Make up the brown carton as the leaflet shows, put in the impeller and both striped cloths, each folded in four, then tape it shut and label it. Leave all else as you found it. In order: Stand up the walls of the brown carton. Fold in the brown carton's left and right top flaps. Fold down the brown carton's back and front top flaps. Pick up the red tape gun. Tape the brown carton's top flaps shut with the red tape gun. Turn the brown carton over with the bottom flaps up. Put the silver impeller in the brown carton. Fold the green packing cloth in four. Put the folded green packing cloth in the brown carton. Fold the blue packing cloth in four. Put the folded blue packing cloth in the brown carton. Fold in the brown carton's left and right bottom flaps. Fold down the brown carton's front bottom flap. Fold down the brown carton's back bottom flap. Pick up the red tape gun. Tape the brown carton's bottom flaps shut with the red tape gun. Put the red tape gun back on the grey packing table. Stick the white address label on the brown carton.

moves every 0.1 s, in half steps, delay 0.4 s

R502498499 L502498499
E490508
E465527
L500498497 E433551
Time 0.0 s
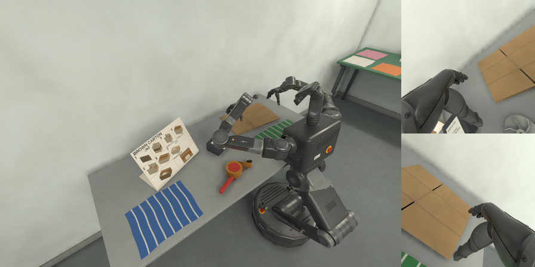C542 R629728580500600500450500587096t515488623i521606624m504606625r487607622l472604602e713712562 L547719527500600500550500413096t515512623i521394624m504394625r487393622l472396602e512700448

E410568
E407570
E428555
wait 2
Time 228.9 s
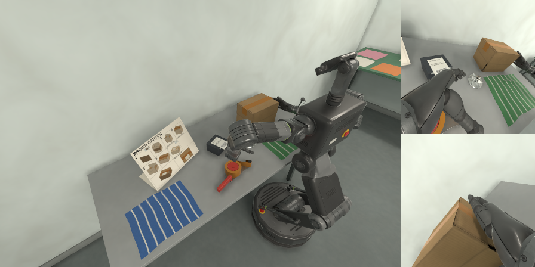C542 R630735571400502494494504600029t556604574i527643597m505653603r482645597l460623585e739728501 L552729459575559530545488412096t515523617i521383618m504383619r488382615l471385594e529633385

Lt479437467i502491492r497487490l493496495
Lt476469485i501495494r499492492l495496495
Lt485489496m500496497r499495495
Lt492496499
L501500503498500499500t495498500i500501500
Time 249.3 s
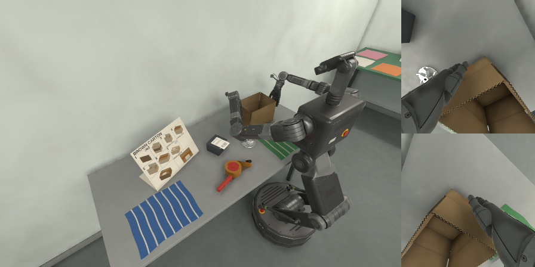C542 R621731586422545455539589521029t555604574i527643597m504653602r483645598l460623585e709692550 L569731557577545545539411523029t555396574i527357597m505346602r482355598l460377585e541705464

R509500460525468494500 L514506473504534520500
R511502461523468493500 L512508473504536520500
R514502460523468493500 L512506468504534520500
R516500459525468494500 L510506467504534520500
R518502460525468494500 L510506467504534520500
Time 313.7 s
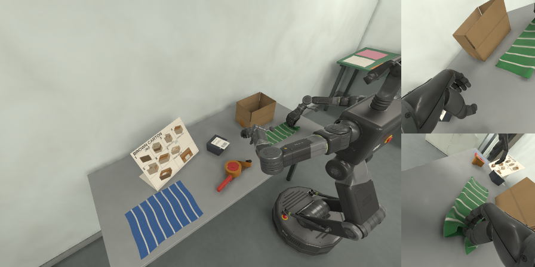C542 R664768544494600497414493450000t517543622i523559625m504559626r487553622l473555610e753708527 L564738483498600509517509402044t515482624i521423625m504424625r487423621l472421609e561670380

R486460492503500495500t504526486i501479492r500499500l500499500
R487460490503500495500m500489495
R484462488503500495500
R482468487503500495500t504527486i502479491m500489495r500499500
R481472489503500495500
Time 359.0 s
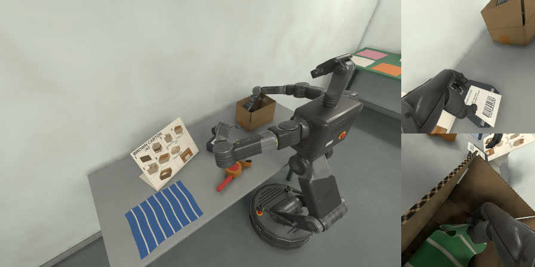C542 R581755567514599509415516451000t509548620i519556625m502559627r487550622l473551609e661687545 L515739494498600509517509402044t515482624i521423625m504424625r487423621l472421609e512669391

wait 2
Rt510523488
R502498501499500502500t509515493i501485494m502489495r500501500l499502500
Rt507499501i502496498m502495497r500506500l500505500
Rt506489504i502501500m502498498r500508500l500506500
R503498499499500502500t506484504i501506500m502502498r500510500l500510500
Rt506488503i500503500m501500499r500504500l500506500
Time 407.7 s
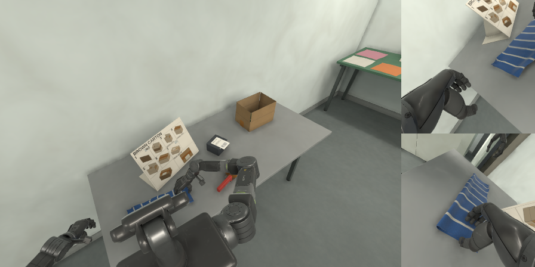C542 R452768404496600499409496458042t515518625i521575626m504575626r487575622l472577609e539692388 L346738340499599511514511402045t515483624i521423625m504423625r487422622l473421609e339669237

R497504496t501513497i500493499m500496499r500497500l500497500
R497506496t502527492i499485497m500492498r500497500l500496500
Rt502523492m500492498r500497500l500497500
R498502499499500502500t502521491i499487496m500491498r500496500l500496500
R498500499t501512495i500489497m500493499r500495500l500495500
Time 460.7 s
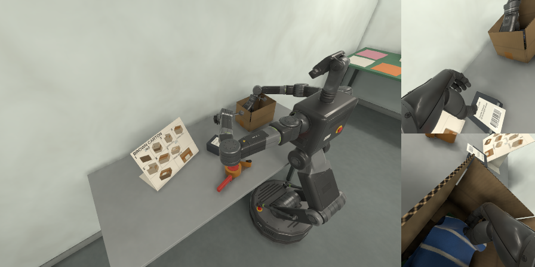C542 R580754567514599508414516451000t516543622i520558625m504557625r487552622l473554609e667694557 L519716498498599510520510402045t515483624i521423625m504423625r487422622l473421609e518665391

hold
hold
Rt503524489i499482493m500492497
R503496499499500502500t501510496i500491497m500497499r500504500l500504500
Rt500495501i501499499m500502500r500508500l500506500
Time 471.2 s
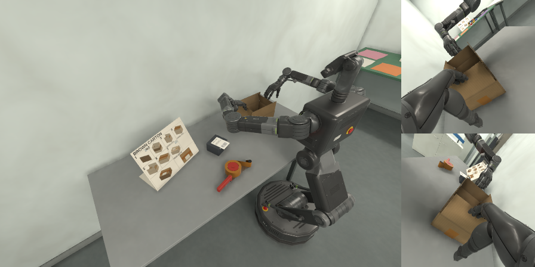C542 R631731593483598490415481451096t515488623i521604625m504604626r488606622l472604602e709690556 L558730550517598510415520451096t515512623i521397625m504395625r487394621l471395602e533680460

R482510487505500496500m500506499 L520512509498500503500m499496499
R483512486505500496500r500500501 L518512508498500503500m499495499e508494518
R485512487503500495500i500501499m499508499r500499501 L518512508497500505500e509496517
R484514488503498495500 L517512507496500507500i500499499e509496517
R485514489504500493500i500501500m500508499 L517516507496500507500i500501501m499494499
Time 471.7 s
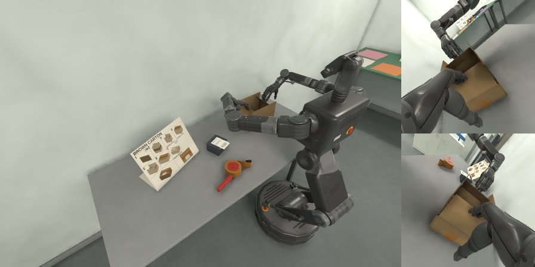C542 R627733591485598491415483450096t515488623i521605624m504604625r487607621l472604602e707691556 L562733553515599509415517450096t515512623i521394624m504395626r487394621l471395602e534680463

R487516490504500493500m500508499 L515516506496500507500i501502501m500493499
R487514490504500493500 L513516505496500507500
R489516491504500493500e487494502 L511516504495500509500i500502501
R491518492505500491500 L511518504495500509500
R492518493505500491500m500503500 L510518503495500509500
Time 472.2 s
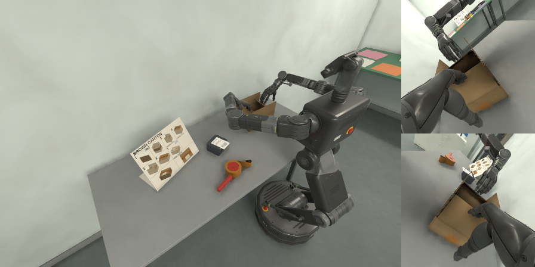C542 R624736589489599494414487450096t515488623i521603625m504606625r487607622l472604602e705692556 L566736555511599506414513450096t515512623i521392623m504396625r487394621l471395602e536680466

R494518494504498493500m500502500 L509518500496500507500
R496512495m500501500 L505512498
R499506497502500497500m501500500 L503506499
Rm501499500 Lm500498500
Lm499499500
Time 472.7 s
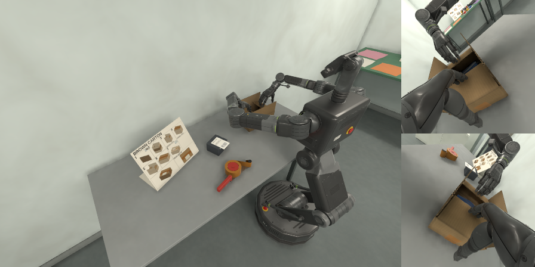C542 R621740588495600497414494450096t515488623i521606624m504610625r487607622l472604602e703692556 L568740556505600503414506449096t515512623i521394624m504392625r487394621l471395602e538679469

Rm500498500 Lm499500501
R501504498501500498500 L503506499498500503500
R499516497503500495500m500497501 L503518499496500507500m500501501
R499526497506500490500m501496501 L503526499494500510500m500501500
R501530498508500486500 L501528498493500512500m500502500
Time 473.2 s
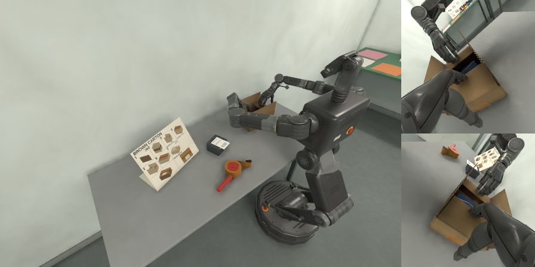C542 R621742587497600498414496450096t515488623i521606624m504610625r487607622l472604602e702692556 L569741556504600502414504449096t515512623i521394624m504391625r487394621l471395602e539680470

R503528499508500486500m501495501 L499528497492500514500
R506526501507500488500m500494501 L496526495493500512500
R507518499505500491500m500494502 L494518494495500509500m500503501
R507510499m500494502 L496510495497500505500m500504501
R503502499m500494501
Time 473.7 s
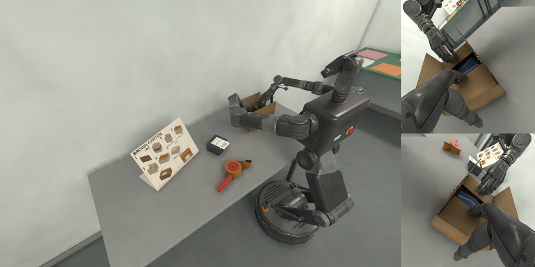C542 R620746587502600501414502450096t515488623i521606624m504610624r487607622l472604602e700693556 L569745556499600499414499449096t515512623i521394624m504391625r487394621l471395602e540680472

Rm501494501 Lm500505501
Rm501493501 Lm500505501
R501496498 L501498498m500506501
R499488497499500502500 L503488499501500498500
R499478497497500505500 L503478499503500495500i501501500m500507501
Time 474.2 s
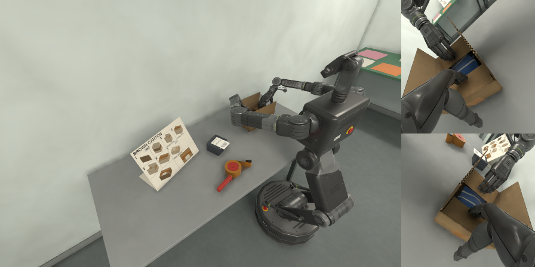C542 R622750588507600504414508450096t515488623i521606624m504608625r487607622l472604602e699693556 L568749556493600496414492450096t515512623i521394624m504391625r487394621l471395602e541681474

R497470496495500509500 L503470499505500491500m501506501e492490493
R497468496495500509500 L503468499505500491500i500499500
R501466498m499497500 L501466498
R504464500498500503500m499498500 L497464496502500497500m500502500
R508462502m499499500 L494462494m500501500
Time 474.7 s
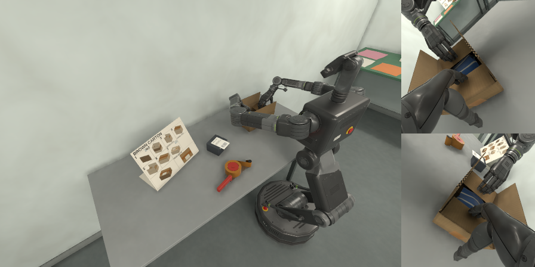C542 R621747588505600503414505450096t515488623i521606624m505605626r487607622l472604602e699693556 L568747556495600497414495450096t515512623i521395624m504394625r487394621l471395602e541680473

R508462502499500502500m500501500 L492462493501500498500
R511464504 L489464491501500498500m500499500
R517464507m500502500 L485466489m500498500
R520466509m500503500 L482466487m500497500
R519464506499500502500 L486466492
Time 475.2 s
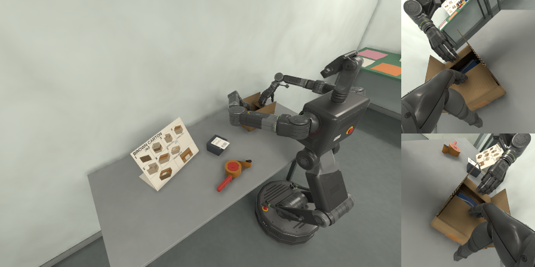C542 R622739588501600500414500450096t515488623i521606624m504603626r487607622l472604602e702691557 L568739556499600500414499450096t515512623i521394624m504397626r487394621l471395602e539677471

R517450503498504503500e517476507 L505470512
R516434500497508505500 L526474535
R517426498497510505500 L541476550e539486554
R518428496497510505500 L543476554e544484557
R516426495497510505500 L543476554
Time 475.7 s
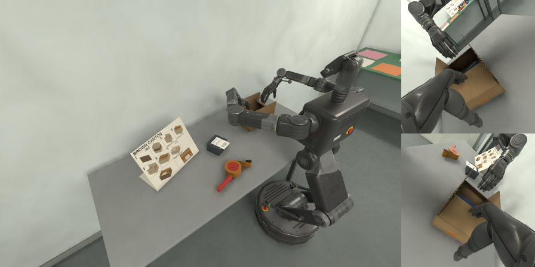C542 R625731590500600500414499450096t515488623i521606624m504606626r487607622l472604602e704688558 L564731554500600500414500450096t515512623i521394624m504394626r487394621l471395602e536674468

R512430495497510505500 L539478549
R507450495 L525484533
R503480495499502502500
R500496496
hold
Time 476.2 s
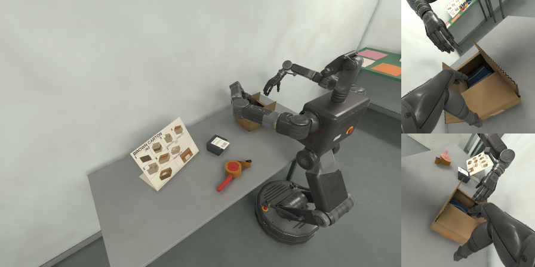C542 R629714590495600498410495457096t515488623i521606624m504606626r487607622l472604602e711682559 L574726567500600500414500450096t515512623i521394624m504394626r487394621l471395602e544671479

hold
hold
hold
L500498496
hold
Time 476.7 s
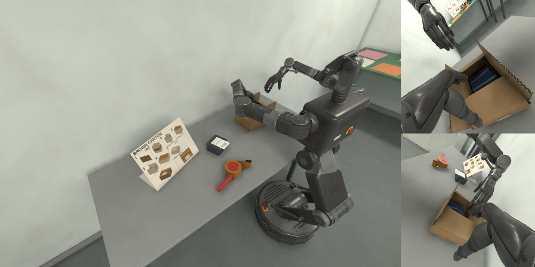C542 R630710589494600497409493459096t515488623i521606624m504606626r487607622l472604602e713680559 L576724570500600500414500450096t515512623i521394624m504394626r487394621l471395602e548670483

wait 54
Rt502501500i500501500
Rt524515503i501508496m500506499r500501499
Rt552544494i503521488m500515497r499510496l499503498
Rt557573475i504531480m500533488r498520491l496505496
Rt528587457i505531476m500534484r496529484l491512490
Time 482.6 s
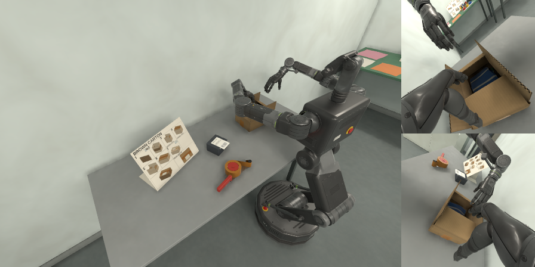C542 R630710590494600497409493459096t515488623i521606624m504606626r487607622l472604602e713680559 L576725570500600500414500450096t515512623i521394624m504394626r487394621l471395602e548670483

Rt489574458i503518483m501528481r496523485l489518483
Rm501513489r497513489
Rt486516490i500503496m500507493r499506494l496507492
Rt491505498m500503497r500505494l499503496
Rt495503499
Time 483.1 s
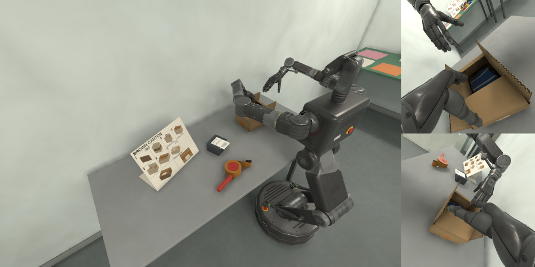C542 R630710589494600497409493459051t580574591i526639603m504643612r484633609l466611598e713680559 L576725570500600500414500450096t515512623i521394624m504394626r487394621l471395602e548670483

hold
Ri501503496
hold
Rt501500500
R506504485500508504500 L511500504
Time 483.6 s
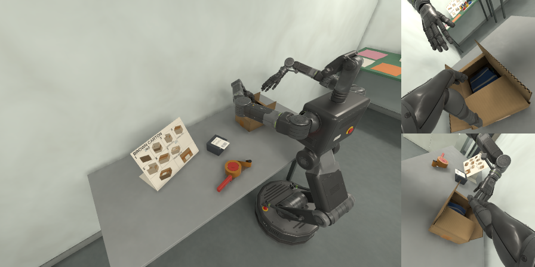C542 R630710590494600497409493459028t556604575i526640601m504653602r483644598l461621588e713680559 L576725570500600500414500450096t515512623i521394624m504394626r487394621l471395602e548670483

R515514469500516512500t499500500 L524506514502500501500
R524522458502524517500t497501500 L537510521
R526522455501524519500 L540510523503500502500
R523522455501524519500t499500500 L539508524
R518522455499524518500t501499500 L537510523503500502500
R516524456499524518500e573508463 L536510522
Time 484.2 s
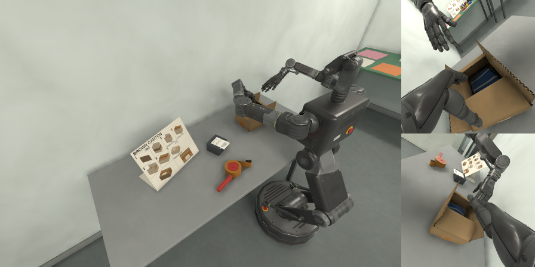C542 R630711587491600497408490463028t557604574i527640601m504653602r483645597l461621588e718682557 L577725571500600500414500450096t515512623i521394624m504394626r487394621l471395602e550671485

R516522456499524518500t501500500 L534512521503500502500
R512524454501524519500 L524514514
R505526450501524519500 L511516504e512504507
R499528449501524519500 L501516498e507504504
R496528450500524516500 L497518498e507506504
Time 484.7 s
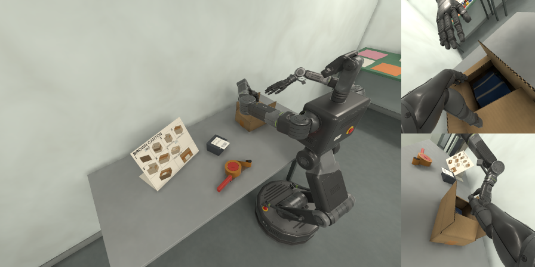C542 R635717577475597502404476483028t555604574i527640601m504653602r483645597l461621587e738687549 L587728577499600502414500450096t515512623i521394624m504394626r487394621l471395602e557673490

R496528450500524516500 L499520497
R496528450499524518500 L499522497m499499499
R494528449501522519500 L499520497
R492526452501522519500 L499520497
R492524466502516513500 L499520497
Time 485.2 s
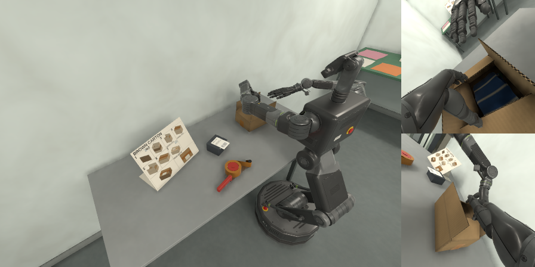C542 R636723567462592509408462502028t555604574i527640601m504653602r483645597l461621587e751688541 L590732580498600503414500450096t515512623i521394624m504394626r487394621l471395602e560674492

R494522485503508506500 L499522497t501500500
R498522499505502503500 L499524497
R498524503 L499524497m501500501
R499524502503500502500 L499524497
R497522501 L499522497
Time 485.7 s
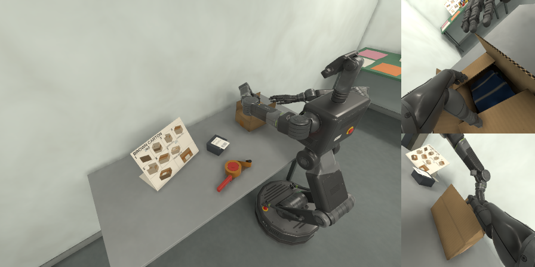C542 R635730556451586516416449519028t555604574i527640601m504653602r483645597l461621587e755696532 L590737580498600503414500450096t515512623i521394624m503393625r487394621l471395602e562677493

R498514499 L499516497
hold
R499500497
Lt500502499
R499498497
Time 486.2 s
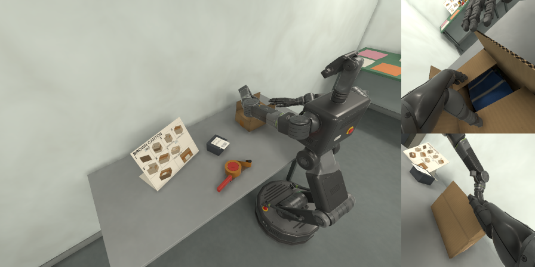C542 R634736556450584519417447518028t555604574i527640601m504653602r483645597l461621587e755701530 L590743580498600503414500450096t515511623i521394624m504394625r487394621l471395602e563681493

Lm500499500
Lt500501499
R497496498 Lt500500499
Lt500499500
Lt502498501
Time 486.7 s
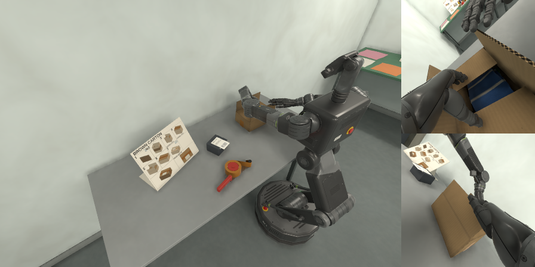C542 R634737557450584519417447518028t555604574i527640601m504653602r483645597l461621587e755701530 L590744580498600503414500450096t515512623i521394624m504394626r487394621l471395602e564681493

Lt501497501
Lt501496501
Lt501496501
Lm500499499
hold
Lt500497500
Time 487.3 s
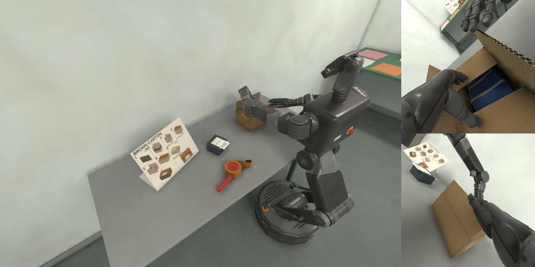C542 R634737557450584519417447518028t555604574i527640601m504653602r483645597l461621587e754701530 L590744580498600503414500450096t516511622i521394624m504393625r487394621l471395602e564681493

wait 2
Lm500500501
R499500497 Lt500499501m500501501
R499508497
R498514499 L499500497
R496514503 Lt500499500
R494510506
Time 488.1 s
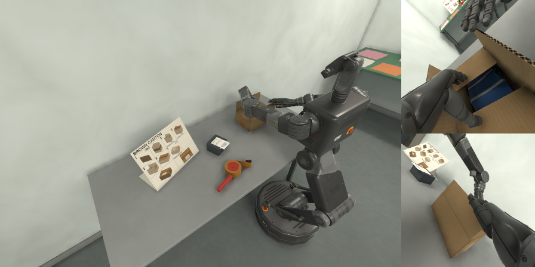C542 R634737557450584519417447518028t555604574i527640601m504653602r483645597l461621587e755701530 L590744580498600503414500450096t516509622i521394624m504393625r487394621l471395602e564681493

R493506508
R492502509
R491500511
R491500511i500503496
R491500511i499503495l500500499
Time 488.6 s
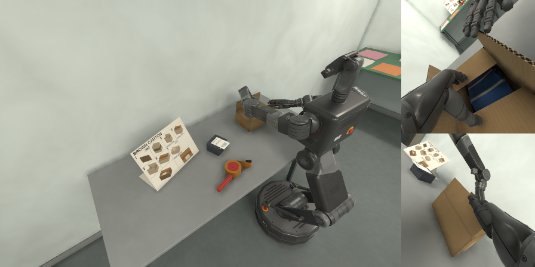C542 R633740558450584519417447518028t555604574i527640601m504653602r483645597l461621587e754703530 L590744580498600503414500450096t516509623i521394624m504394625r487394621l471395602e564681493

R491500511498502499500i499503495l499501498
R491500511i499504494
R491502511497502496500i498504494
R491502511i498504493l499503496
R490502513497500498500i498504493
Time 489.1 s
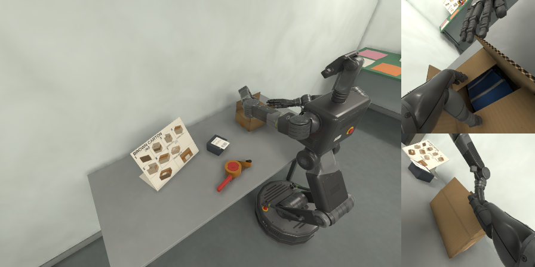C542 R632740561449584519417446517028t555604574i528641600m504653602r483645597l461621588e752703532 L590744580498600503414500450096t516509623i521394624m504393625r487394621l471395602e564681493

R490502513497500498500i497503493l500503495
R490504513495502497500i497504493
R491504511i497503493l500502495
R491504511i497502495l499502495 Lt502499500
R491504511497500498500i496502496l499502495
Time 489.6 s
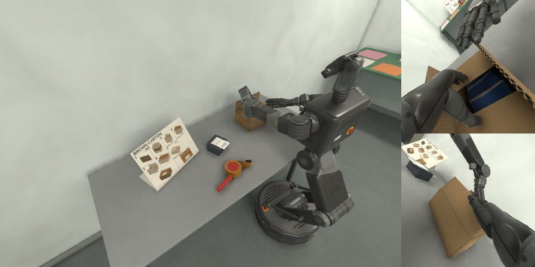C542 R630741563450585518417447518029t555604574i528643598m504653602r483645597l460622587e749702534 L590744580498600503414500450096t515509623i521394624m504393625r487394621l471395602e564681493

R493504508l500499501
R495502504497502496500i496502499l500498504
R497502501497502496500m501497503
Ri496501500m501497504l500499502
Ri496501500m501497504r499500500 Lt502500501
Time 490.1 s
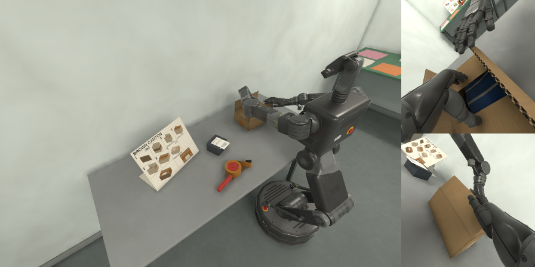C542 R628742566451585517417448519031t555604574i527645592m504655600r483645597l460625581e747701537 L590744580498600504414500450096t515509622i521394624m504393625r487394621l471395602e564681493

Ri496500501m501497504
hold
Ri496500501
Rm502496504
Ri496500501m502496505r501500500
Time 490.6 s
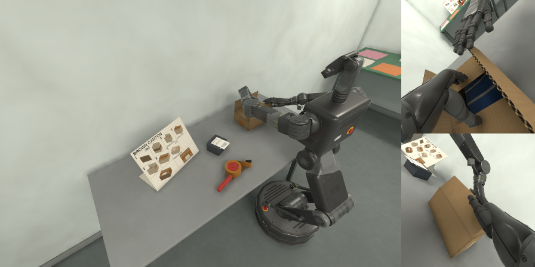C542 R628742566451586516416448519031t555604574i527645593m504655600r482645597l460623585e747701538 L590744580498600504414500450096t515509623i521394624m504394625r487394621l471395602e564681493

Lt502499500m501501500
Ri496499501m502496504 Lt502500500
R500506500i496498502m502495505
R500512500i496498503m502496504 Lt501500500
R499514502
R496516503
R495516504
R495516504i496497504m503496505
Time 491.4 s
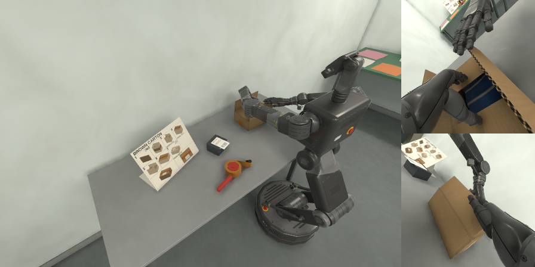C542 R628742566450585516417448519029t555604574i527645595m504653602r483645597l460623585e747701537 L590744580498600504414500450096t516508623i521394624m504394625r487394621l471395602e564681493

R496516507i496496504 Lm501500501
R494516506i496496505m503495506r499500501l501500501
R493518508 Lt500499500
R493518508
R496520507i496495505m503495506r500497503l501499501
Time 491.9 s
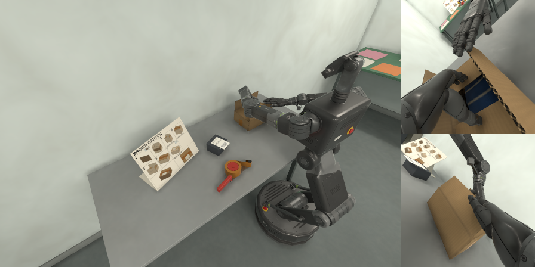C542 R627743567450585517417447519031t555604574i527646595m504654600r483645597l460623585e746701538 L590744580498600504414500450096t516509623i521394624m504394625r487394621l471395602e564681493

R496520507i496494506r501496504l501498502
R494520506i497495504 Lm500500499
R494522506i497497502m503496504r500501499
Rr500502498
Ri496496504 L499500497
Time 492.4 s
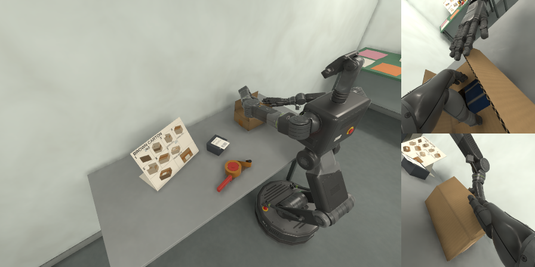C542 R626743570449585517417447519030t555604574i527644596m504653602r482646597l460624584e744701539 L590744580498600504414500450096t516508623i521394624m504394626r487394621l471395602e564681493

R502516497i496497504
Rl502500499
Rm502498502l502500499
Rl502500499 Lm500500501
Ri496497503m502499501l501500499 Lt500499500
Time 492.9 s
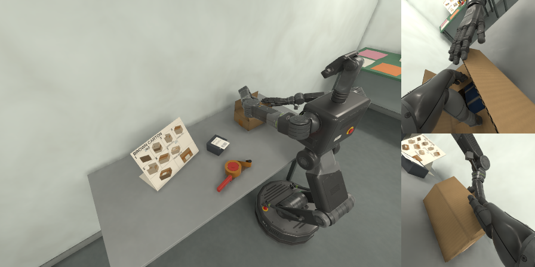C542 R625744572450585517417447519028t555604574i527643596m505652604r482645598l460623586e742701541 L590744580498600503414500450096t516509623i521394624m504394625r487394621l471395602e564681493

Rl501500498
Ri496497504l501501497
Rm502500501l501502496
Rm502500501l501501497
Rm502499501l500502495 L498500499
R498514499i496497503l500502495 L496500503
